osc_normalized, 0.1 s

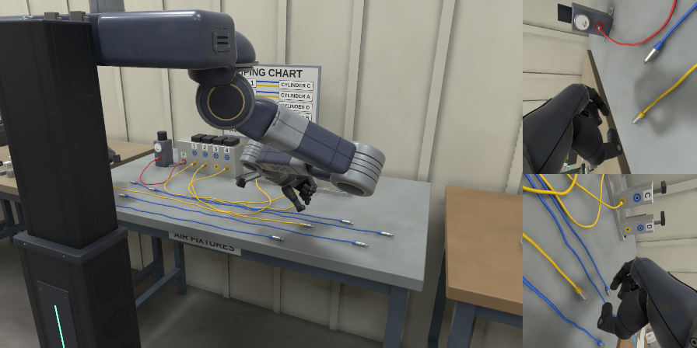R 432 -274 913, 1 -60 -80, 100 1 0, 12, tips 17 28 107, 17 66 108, 6 43 74, -9 40 66, -22 39 59. L 439 541 912, -4 60 -80, -100 -7 0, 12, tips 17 -28 107, 17 -67 108, 7 -43 74, -10 -40 66, -21 -39 59. Base. Camera -538 -563 1366, 86 39 -33, 41 -91 0

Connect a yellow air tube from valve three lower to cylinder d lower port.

[0.004, 0.003, -0.019, 0.000, 0.000, 0.000, 0.74, 0.000, 0.000, 0.000, 0.000, 0.000, 0.000, 0.000, 0.000, 0.000, 0.000, 0.000, 0.000, 0.000, 0.000, 0.000, 0.000, -0.001, -0.018, 0.000, 0.000, 0.000, 0.74, 0.000, 0.000, 0.000, 0.000, 0.000, 0.000, 0.000, 0.000, 0.000, 0.000, 0.000, 0.000, 0.000, 0.000, 0.000, 0.000, 0.000, 0.000]
